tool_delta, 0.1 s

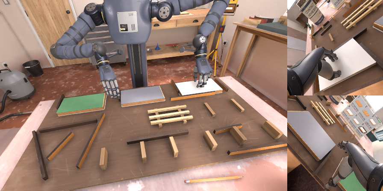R -193 419 585, -4 100 -3, 43 -1 -90, 96, tips 14 -27 114, 21 121 114, 4 122 116, -12 122 111, -28 117 92. L 282 433 630, -1 100 6, -14 -6 99, 39, tips 15 -20 125, 24 -73 126, 6 -74 125, -10 -40 66, -21 -39 59. Base. Camera 482, -4 63 78, 100 6 0

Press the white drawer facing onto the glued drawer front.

R500500500t500499500i500500500m500499500r500500500l500501499 L500500506500500500501t500499500i500500500m500500500r500500500l501501499 B500500500
